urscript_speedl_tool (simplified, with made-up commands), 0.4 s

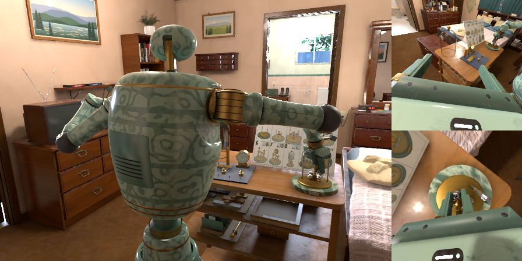R 551 458 1123, 26 96 10, 36 0 -93, 21. L -338 205 1385, 92 26 29, 27 11 -96, 110. Base. Camera 537, -1 23 97, 100 2 0

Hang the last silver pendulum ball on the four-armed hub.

right: speedl(in_tool([-0.003, 0.000, 0.016, 0.00, 0.00, 0.00]), a=5)
right: rq_move(255)
left: speedl(in_tool([0.000, 0.000, 0.000, 0.00, 0.00, 0.00]), a=5)
left: rq_move(0)
set_base([0.000, 0.000, 0.000])
